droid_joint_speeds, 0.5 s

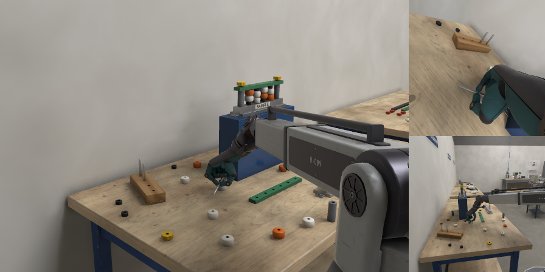R joints 49 82 221 35 -66 -64, 614 -484 24, -1 6 -100, 99 11 0, 0, tips 18 38 104, 19 56 103, 7 33 77, -8 29 70, -17 31 62. Torso joints 670. Base. Camera 37 550 526, 50 -82 -27, -85 -52 0

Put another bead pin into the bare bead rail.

[0.00, 0.02, -0.002, 0.00, -0.01, 0.01, 1.00, 0.000, 0.000, 0.000, 0.000, 0.000, 0.000, 0.000, 0.000, 0.000, 0.000, 0.000, 0.000, 0.000, 0.000, 0.000, 0.000, 0.000, 0.000, 0.000]
